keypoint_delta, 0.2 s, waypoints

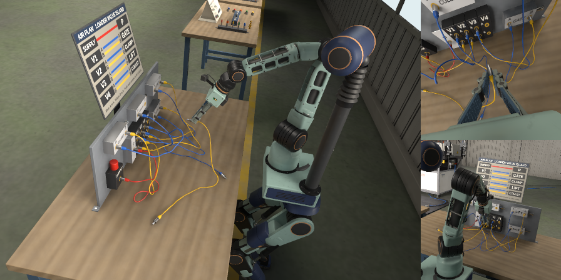R 19 754 1186, -49 87 8, 17 1 99, 12. Base. Camera 955, 6 59 81, 99 -11 0

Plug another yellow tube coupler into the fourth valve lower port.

R465514524502500515498500491 B500500500
